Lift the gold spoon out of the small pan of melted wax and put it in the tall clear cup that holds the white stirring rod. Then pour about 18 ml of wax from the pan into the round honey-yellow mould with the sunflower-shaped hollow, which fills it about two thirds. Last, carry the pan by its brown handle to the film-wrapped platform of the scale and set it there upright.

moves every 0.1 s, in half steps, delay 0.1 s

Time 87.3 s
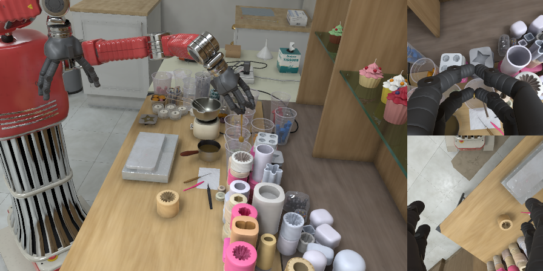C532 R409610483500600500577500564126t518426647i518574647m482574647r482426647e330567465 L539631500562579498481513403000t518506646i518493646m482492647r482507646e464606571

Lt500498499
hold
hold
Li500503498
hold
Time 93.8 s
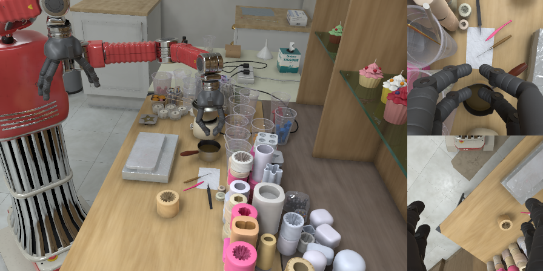C532 R409611483500600500577500564126t518426647i518574647m482574647r482426647e331568465 L512666520506596473401508508008t518512647i518488647m482488646r482512647e469623606

L467526508504540505500
L469526507503540503500
L469528509503540503500
L469526509503538503500
L469526507505538503500
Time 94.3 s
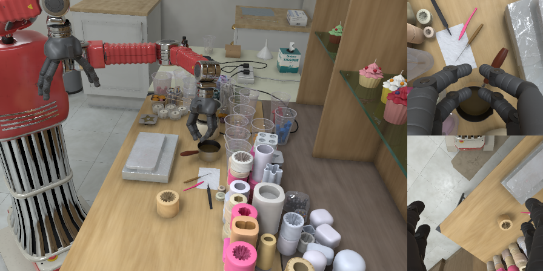C532 R409610483500600500577500564126t518426647i518574647m482574647r482426647e331567465 L504674522493597477410504544008t518512647i518488647m482488646r482512647e469626608

L469526507505538503500
L471526507503536503500
L476520505503530503500
L482512503502522501500
hold
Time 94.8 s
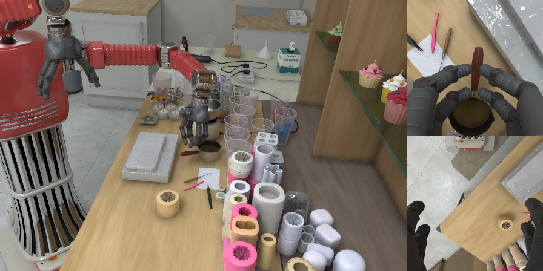C532 R409610483500600500577500564126t518426647i518574647m482574647r482426647e331567465 L496681524485597484429500570008t518512647i518488647m482488646r482512647e469628607

hold
L501498502
hold
hold
Lt500509503i500491503m500491503r500509503
